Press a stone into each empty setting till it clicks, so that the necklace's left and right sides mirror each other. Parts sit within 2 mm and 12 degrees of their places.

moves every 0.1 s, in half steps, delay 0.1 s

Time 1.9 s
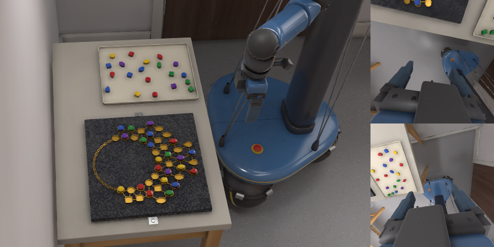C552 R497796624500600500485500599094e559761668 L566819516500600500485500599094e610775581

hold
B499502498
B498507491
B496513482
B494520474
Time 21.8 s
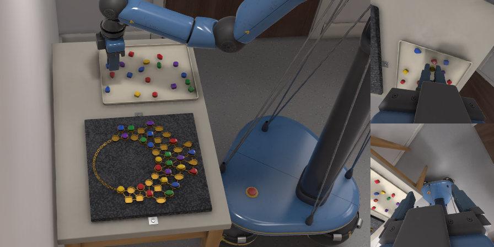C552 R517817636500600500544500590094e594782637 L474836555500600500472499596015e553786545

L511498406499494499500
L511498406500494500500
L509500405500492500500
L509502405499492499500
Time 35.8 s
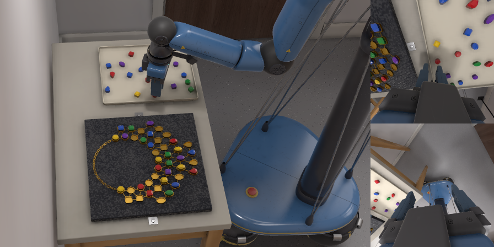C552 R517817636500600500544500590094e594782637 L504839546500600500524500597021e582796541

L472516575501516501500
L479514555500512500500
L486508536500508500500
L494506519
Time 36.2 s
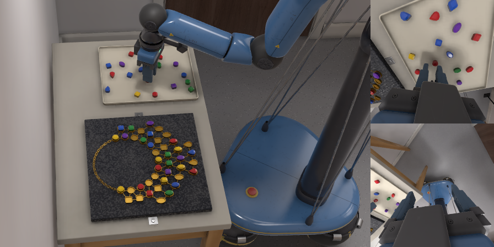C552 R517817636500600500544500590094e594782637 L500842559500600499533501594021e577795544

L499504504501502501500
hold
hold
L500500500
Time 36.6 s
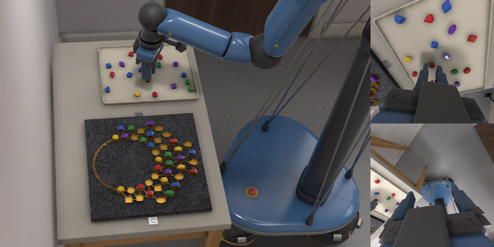C552 R517817636500600500544500590094e594782637 L499842559500600500534500594021e577795544

hold
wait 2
L500508500500498500500
L500516500
L500516500500498500500
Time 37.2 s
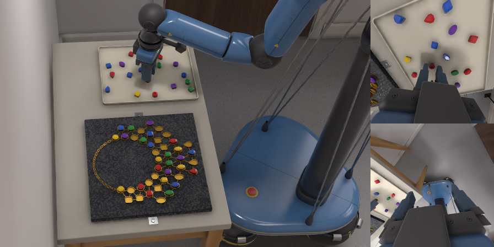C552 R517817636500600500544500590094e594782637 L499844559500600500533500594021e577795544

L500514500
L500510500
L500506500
hold
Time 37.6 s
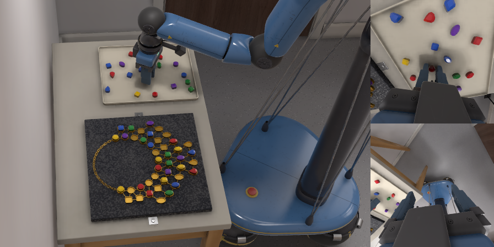C552 R517817636500600500544500590094e594782637 L499847559500600500532500595021e577795544

hold
L500498500500500500479
hold
hold
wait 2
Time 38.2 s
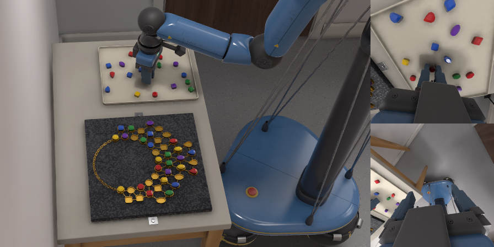C552 R517817636500600500544500590094e594782637 L499847559500600500532500595015e577795544

hold
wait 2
L501486499
L503472497
L502466483500506500500
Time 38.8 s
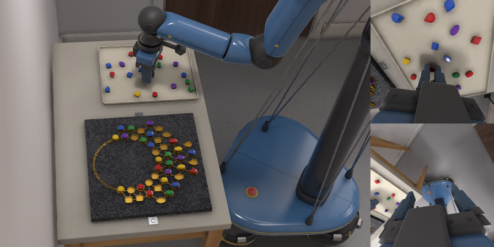C552 R517817636500600500544500590094e594782637 L499844559500600500532500595015e577795544

L504464463500514500500
L508468439500522500500
L511474420500528500500
L512484410499530499500
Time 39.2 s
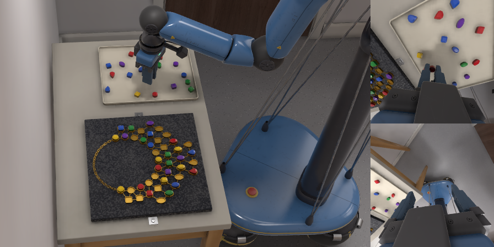C552 R517817636500600500544500590094e594782637 L501837546499600501547500588015e579795541

L512494408499532499500
L512498408499532499500
L509498408499532501500
L509500408499534501500
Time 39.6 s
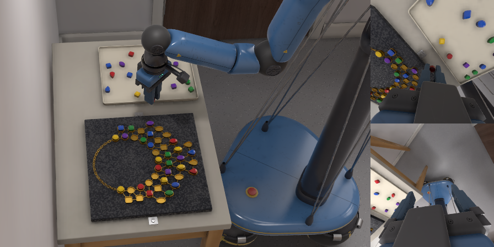C552 R517817636500600500544500590094e594782637 L503836526500600501567500575015e580795538

L511500406499534499500
L511500406499532499500
L511504409499532501500
L511506415499532501500
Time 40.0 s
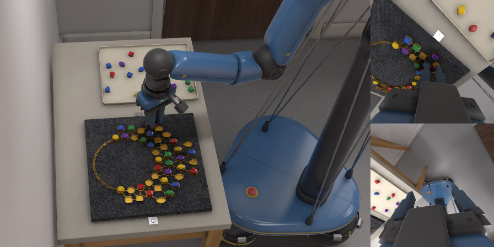C552 R517817636500600500544500590094e594782637 L505836505500600501583500555015e578795533

L510506422499528499500
L508506442499522499500
L504504463499514501500
L502504480499506501500
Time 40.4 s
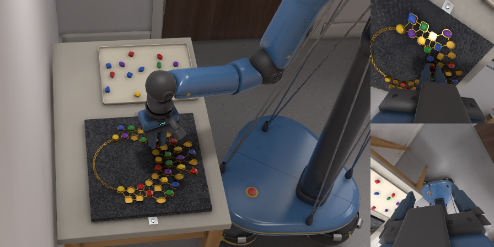C552 R517817636500600500544500590094e594782637 L507838492500600500591500541015e576794529

L501504496
hold
hold
L500500500
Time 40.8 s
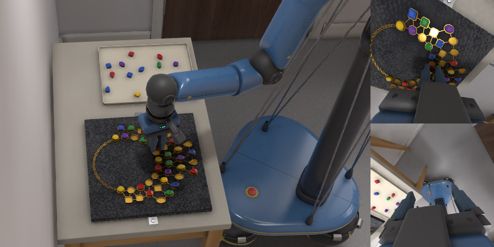C552 R517817636500600500544500590094e594782637 L507838491500600500592500540015e576794529

hold
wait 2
L500510500
L501520501
L501520501
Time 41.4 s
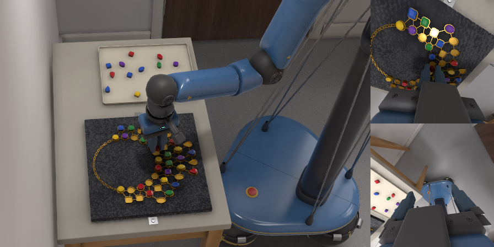C552 R517817636500600500544500590094e594782637 L507840491500600500592500540015e576794529

L500518500
L500516500
L500516500
L500522500
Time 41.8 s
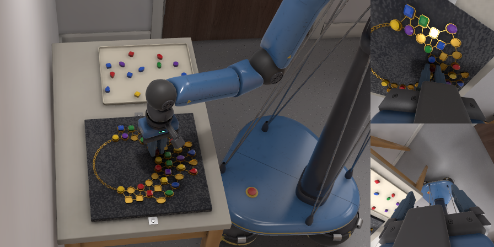C552 R517817636500600500544500590094e594782637 L507843491500600500592500540015e577794530

L500530500
L500530500
hold
hold
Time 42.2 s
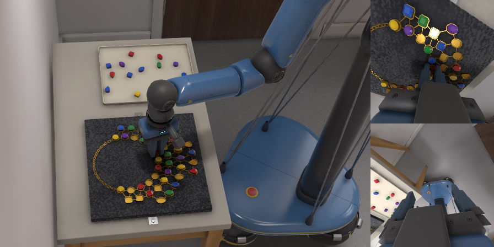C552 R518817636500600500544500590094e594782637 L507844491499600499592501540015e577794530

hold
L500512500
L500502500501500499510
L500500500501500499505
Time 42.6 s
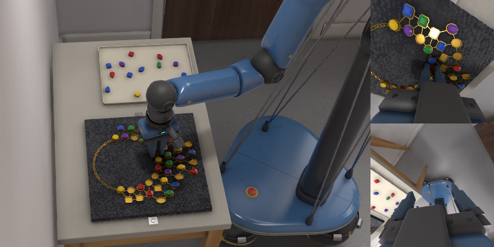C552 R518817636500600500544500590094e594782637 L507844491500600500592501540015e577794530

L500498500
hold
L501498501
hold
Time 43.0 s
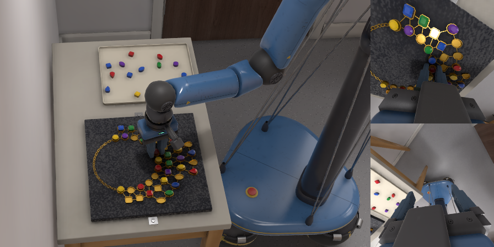C552 R517817636500600500544500590094e594782637 L507844491500600500592500540020e577794530

L500498500
L499490499
L500480503
L501478520500498500500
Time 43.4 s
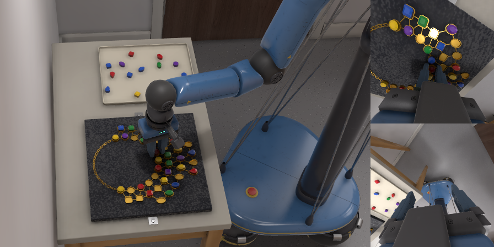C552 R517817636500600500544500590094e594782637 L507843491500600500592500540020e577794530

L501480540500496500500
L501484564500494500500
L500486582500492500500
L501492593500490500500
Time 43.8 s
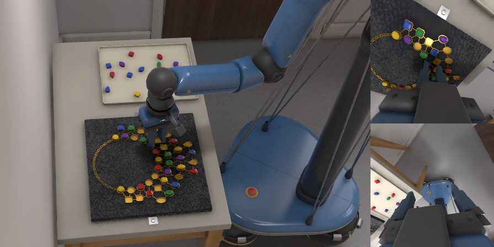C552 R517817636500600500544500590094e594782637 L507839502500600500590500543020e580795534

L501496596500490500500
L501500596501490499500
L501500596503490500500
L499500598501490501500
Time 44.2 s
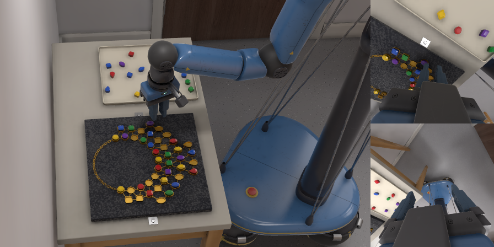C552 R517817636500600500544500590094e594782637 L507838524500600499586500550020e584796539

L499500598500490500500
L499500598501490499500
L499500598503490500500
L499500598501490501500
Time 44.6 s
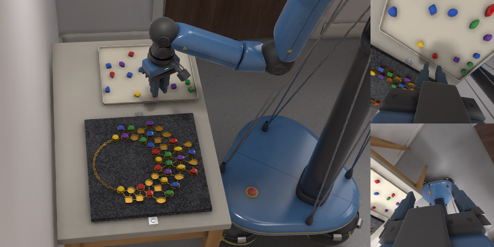C552 R517817636500600500544500590094e594782637 L507838545500600499582500557020e585796541

L499500598500490500500
L499504598501492499500
L499508595503492500500
L498512591501490501500
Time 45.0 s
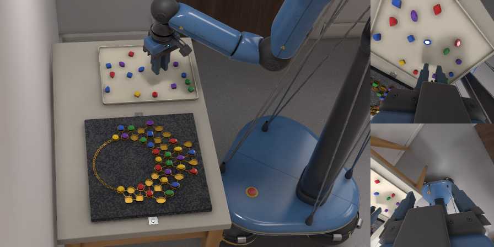C552 R517817636500600500544500590094e594782637 L507838567500600499578500562020e582796545

L500516582500490500500
L499514562501494499500
L499510540503496500500
L499506518
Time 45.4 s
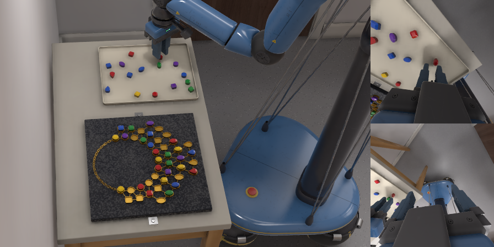C552 R517817636500600500544500590094e594782637 L507842583500600499574500567020e578795549

L500504506
L500502500
hold
hold
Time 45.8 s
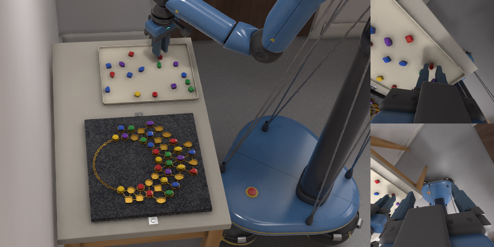C552 R517817636500600500544500590094e594782637 L507842584500600500574500567020e578795549

hold
hold
L501508499
L501516499
L500516500
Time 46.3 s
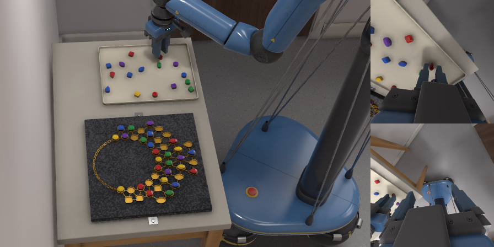C552 R517817636500600500544500590094e594782637 L507844584500600500574500567020e579795549

L500514500
L500508500
L500504500
L500502500
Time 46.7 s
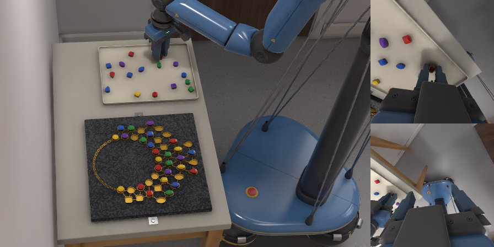C552 R517817636500600500544500590094e594782637 L507846584500600500574500567020e579795549

L500500500500500500480
hold
hold
hold
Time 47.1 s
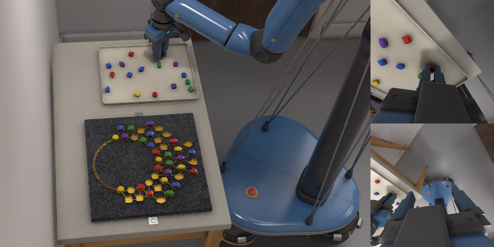C552 R517817636500600500544500590094e594782637 L507847584500600500574500567013e579795549

hold
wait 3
L500486500
L501472496
L504466481500496500500
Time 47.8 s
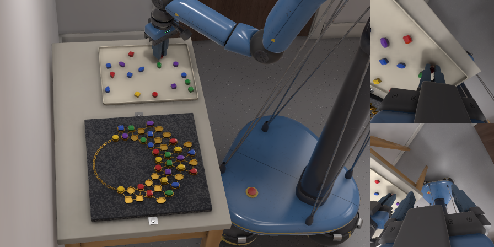C552 R517817636500600500544500590094e594782637 L507844584500600500574500567012e579795549

L506464462500490500500
L509468437500484500500
L513476419500480500500
L514484409499476499500
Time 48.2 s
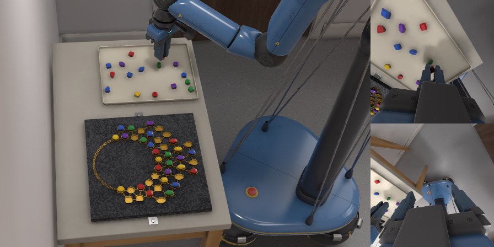C552 R517817636500600500544500590094e594782637 L509837571500600501566500575012e583796545

L514492406499476499500
L514498406499476501500
L515500405497476500500
L514500406499476499500
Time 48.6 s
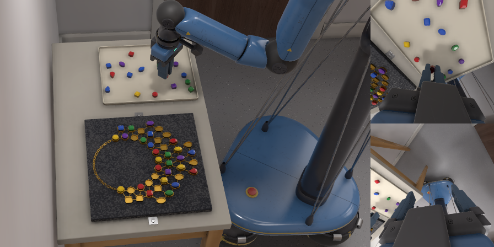C552 R517817636500600500544500590094e594782637 L512836550500600500551500586012e589797541

L514500406500476500500
L515500405497476500500
L513500403497476500500
L512500405499476499500
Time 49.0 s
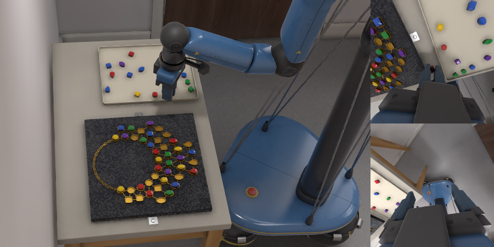C552 R517817636500600500544500590094e594782637 L515836532500600500536500593012e592797540

L512500405500476500500
L512500405499476501500
L512500405497476500500
L513500403499476499500
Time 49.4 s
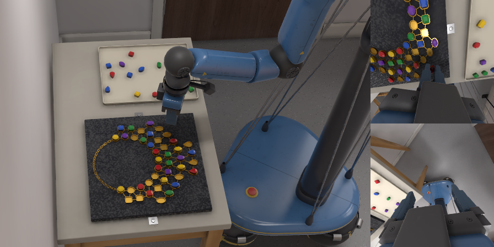C552 R517817636500600500544500590094e594782637 L518836508500600501516500599012e589797537

L513500403499476499500
L512502405499476499500
L512504405497476500500
L512506410499478501500
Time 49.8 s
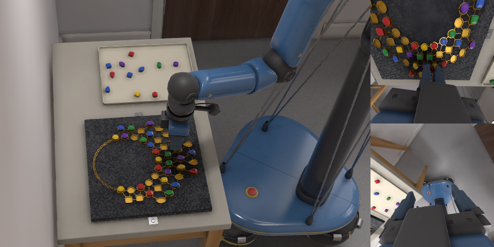C552 R517817636500600500544500590094e594782637 L521836487500600500497500600012e584796532

L511506420500480500500
L509504440499486499500
L506504462499490499500
L501504482
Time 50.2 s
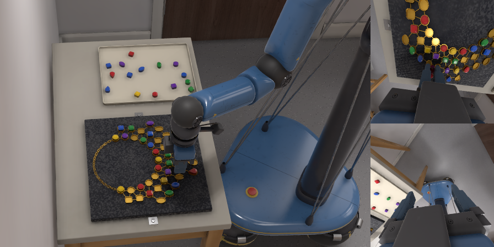C552 R517817635500600500544500590094e594782637 L522838474500600500487500599012e581794527

L500504494
L500500500499500501500
hold
hold
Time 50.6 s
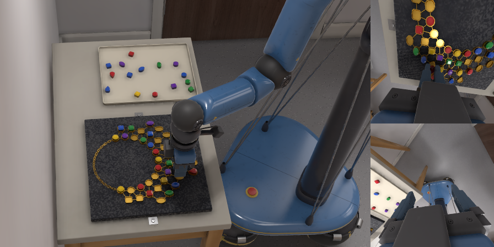C552 R517817636500600500544500590094e594782637 L522838473500600500485500599012e580794526

L500500500
hold
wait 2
L500510500
L500520500
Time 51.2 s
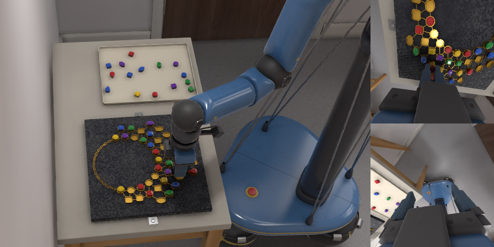C552 R517817636500600500544500590094e594782637 L522839472500600500485500599012e581794526

L501522501
L501518501
L500516500
L500516500
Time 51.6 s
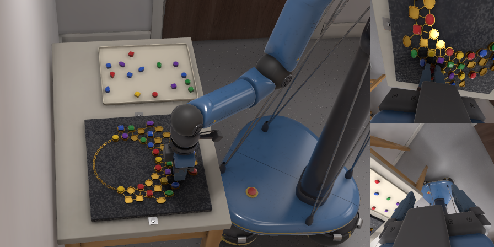C552 R517817636500600500544500590094e594782637 L522843473500600500485500599012e581794526

L500520500
L500528500
L500530500
hold
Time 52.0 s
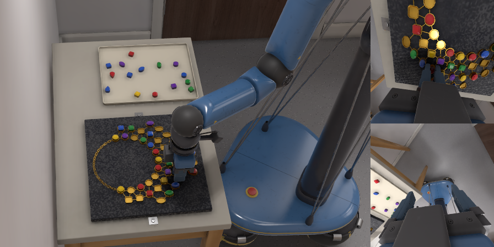C552 R518817636500600500544500590094e594782637 L522844473499600499485501599013e581794526

hold
hold
L501512501
L500502503501500499510
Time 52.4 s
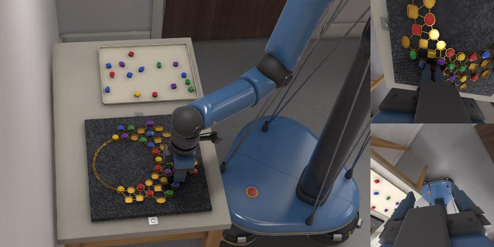C552 R518817636500600500544500590094e594782637 L522844473499600499485501599012e581794526

L500498503501500499505
hold
hold
hold
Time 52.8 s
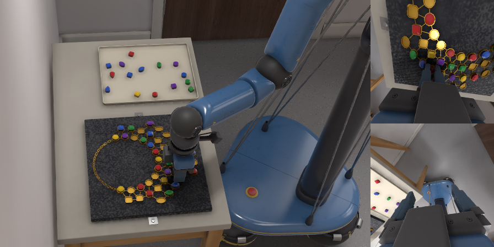C552 R517817635500600500544500590094e593782637 L522844473500600500485500599017e581795526

hold
hold
L500490497
L500480503
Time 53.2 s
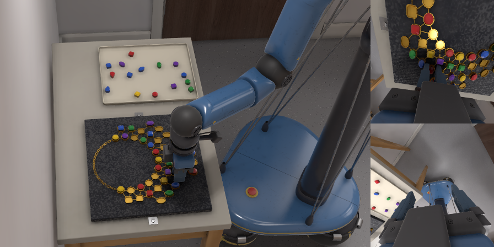C552 R517817636500600500544500590094e594782637 L522843473500600500485500599017e581794526

L501476520
L500480541500502500504
L500484565500504500500
L497486582500504500500
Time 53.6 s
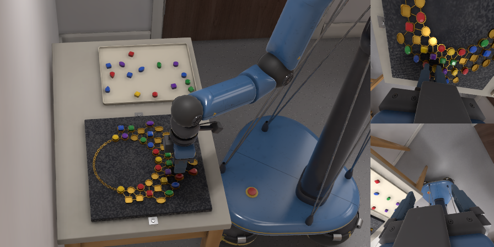C552 R517817636500600500544500590094e594782637 L522839481500600500487500599017e584795530

L498492593500504500500
L498496596500504500500
L499500598501504499500
L499500598503504500500
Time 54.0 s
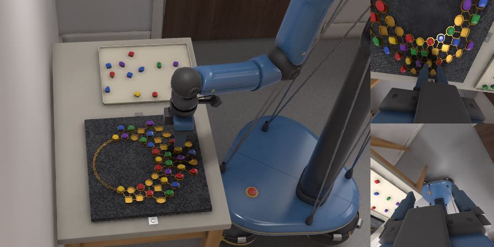C552 R517817636500600500544500590094e594782637 L522838502500600499490501599021e591797538

L499500598501504501500
L498500599501504501500
L496500598503504500500
L496502598501504499500
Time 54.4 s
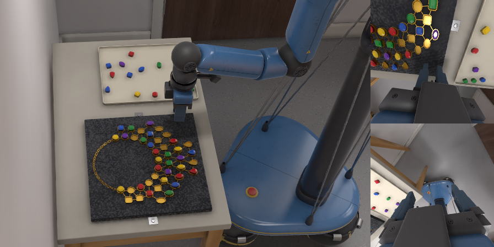C552 R517817636500600500544500590094e594782637 L522838524500600500493500600021e598797541

L495502599500506500500
L496500598
L496500598503504500500
L498500599503504500500
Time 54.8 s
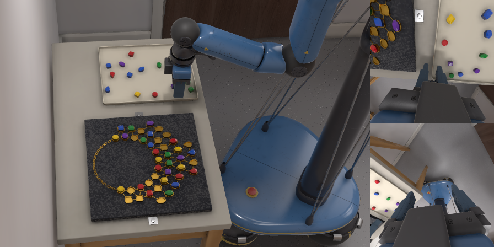C552 R517817636500600500544500590094e594782637 L521838546500600499496501600021e599797540

L498504599501504501500
L496508598501504501500
L496514592503504500500
L496516584501504499500
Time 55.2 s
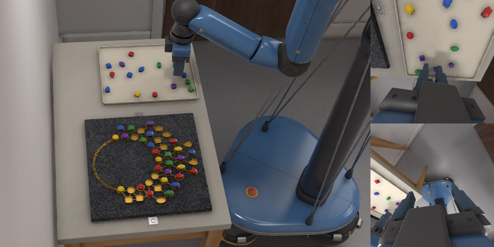C552 R517817636500600500544500590094e594782637 L521840567500600499500501600021e595797541

L495514564
L497510541501502501500
L499508518
L500504506
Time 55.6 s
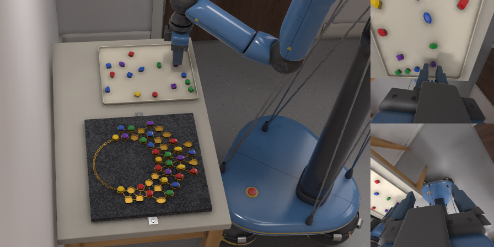C552 R517817636500600500544500590094e594782637 L521842577500600499501501600021e592797543

hold
hold
hold
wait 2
L500508500
